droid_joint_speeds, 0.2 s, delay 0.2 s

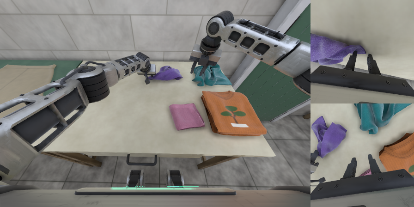R joints 82 37 -77 80 76 -89 -118, 563 -209 924, 18 0 -98, -35 -93 -6, 34. L joints 74 -4 -91 23 70 -43 31, 704 43 798, 55 -11 -83, 10 99 -6, 31. Torso joints 372. Base. Head 0 52. Camera 115 0 1238, 62 0 -79, 0 -100 0

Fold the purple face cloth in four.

[0.00, 0.00, 0.00, 0.00, 0.00, 0.00, 0.00, 0.69, -0.01, -0.05, 0.02, -0.10, 0.03, 0.02, -0.07, 0.72, 0.000, 0.000, 0.000, 0.00, 0.00, 0.00]
